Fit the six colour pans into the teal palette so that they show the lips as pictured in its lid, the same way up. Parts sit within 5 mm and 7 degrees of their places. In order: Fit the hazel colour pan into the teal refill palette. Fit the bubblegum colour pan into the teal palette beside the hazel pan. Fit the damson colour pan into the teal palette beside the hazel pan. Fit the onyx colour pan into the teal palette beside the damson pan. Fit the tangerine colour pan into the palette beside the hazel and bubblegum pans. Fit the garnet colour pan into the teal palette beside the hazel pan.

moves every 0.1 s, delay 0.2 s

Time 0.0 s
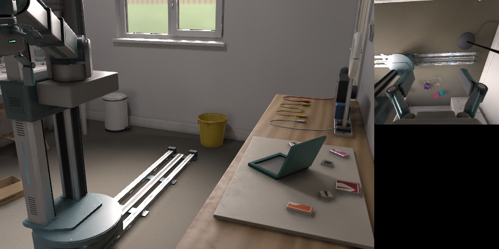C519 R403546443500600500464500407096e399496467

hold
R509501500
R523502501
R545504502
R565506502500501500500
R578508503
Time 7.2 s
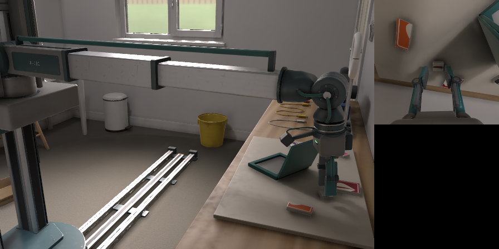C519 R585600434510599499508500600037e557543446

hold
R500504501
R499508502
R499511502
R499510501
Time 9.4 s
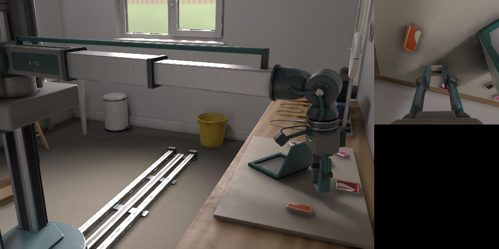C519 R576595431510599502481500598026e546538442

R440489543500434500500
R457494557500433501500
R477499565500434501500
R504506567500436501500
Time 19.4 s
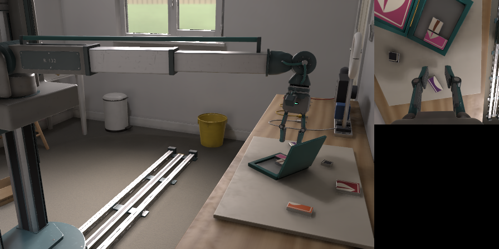C519 R584597506495599488404499529037e563541518

R506505511
hold
hold
hold
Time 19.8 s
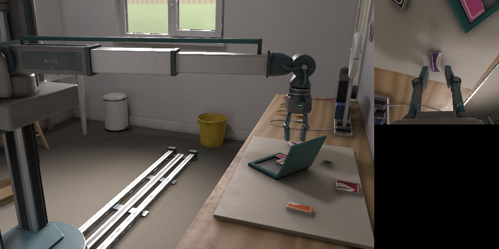C519 R589599515500600500400500500037e564542519

R499508500500500500500
R499514500
R499514500
R499509500500500500485
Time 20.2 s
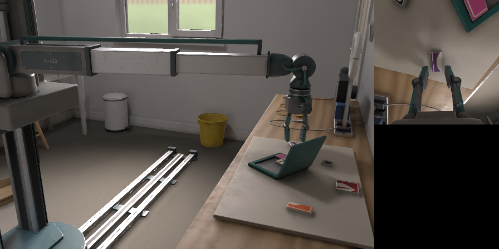C519 R589601515500600500400500500037e564544519

hold
hold
hold
hold
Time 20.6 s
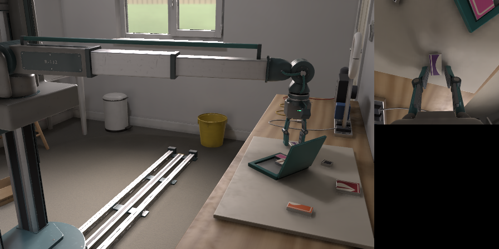C519 R588604515500600500400500500030e564546519

R500500500500500500494
hold
hold
R500499500500499500500
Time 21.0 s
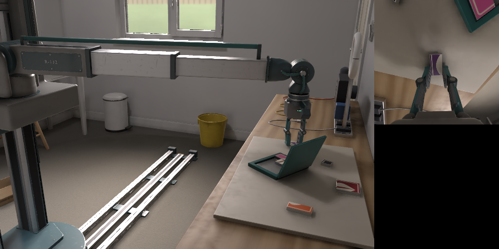C519 R588604515500600500400500500025e564546519

R500492499500497500500
R497485496500492500500
R490479488500476500500
R482477478500458500500
R474481468500444500500
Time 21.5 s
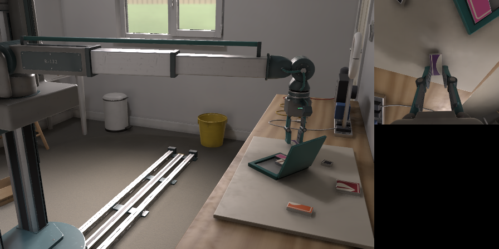C519 R587599513500600500401500489025e563543517

R470485463500437500500
R466492459500434500500
R465496458499433500500
R465501457499432500500
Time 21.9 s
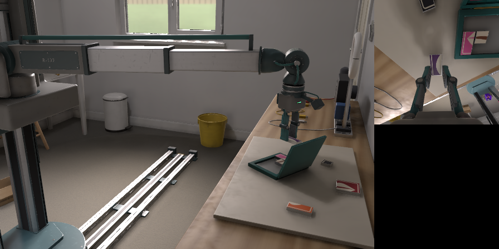C519 R578594501500600501431501428025e553538507

R466504458499432500500
R468508461500432501500
R471511465500435501500
R478512473500446500500
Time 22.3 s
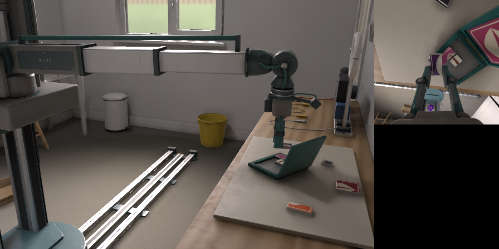C519 R565595485500600500514500401025e542538494

R484510481499459500500
R491507489499476500500
hold
hold
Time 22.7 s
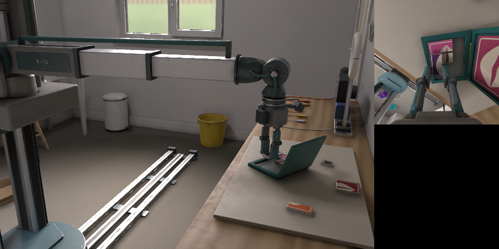C519 R560599479500600500556500417025e537542487

R500500500500499500500
hold
hold
hold
hold
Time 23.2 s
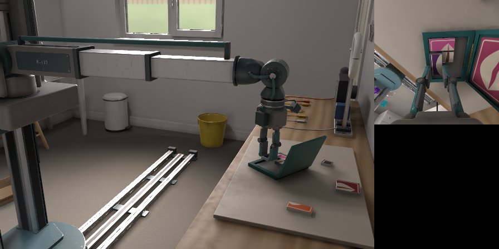C519 R560599478500600500557500418025e536542487

R500502500
R500504500
R500507500
R500508500
R500507500
R500504500500500500510
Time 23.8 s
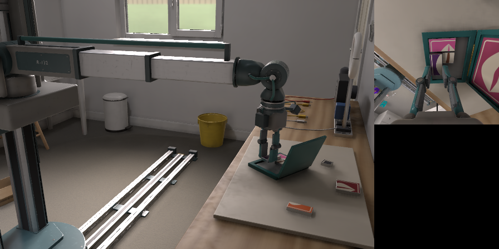C519 R560601478500600500557500418025e536544487

R500502500500500500507
hold
R500500500
hold
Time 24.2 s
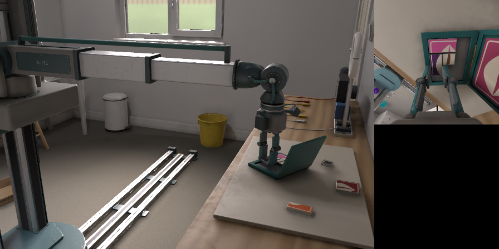C519 R560602478500600500557500418032e536545487

hold
R501498500
R502492501500502500500
R506485503500507500500
R524481510501522499500
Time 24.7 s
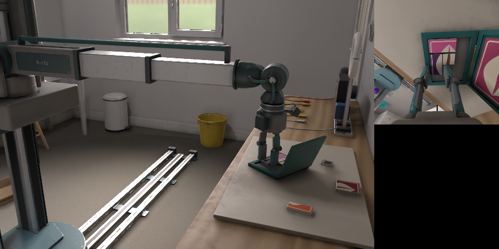C519 R560601478500600500557500418032e537544487

R546483517501537497505
R567489520501552495500
R578495516501560494500
R578502505500564494500
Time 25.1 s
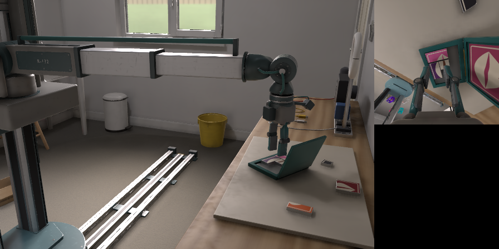C519 R573595483503600500524500403033e547539491

R573508493499562495500
R556512484499552496500
R539512482499539497500
R520509486499523498500
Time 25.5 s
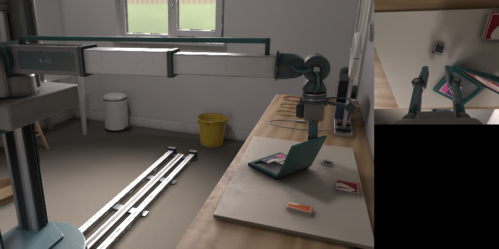C519 R600598482507600495449500414037e570541492

hold
hold
hold
hold
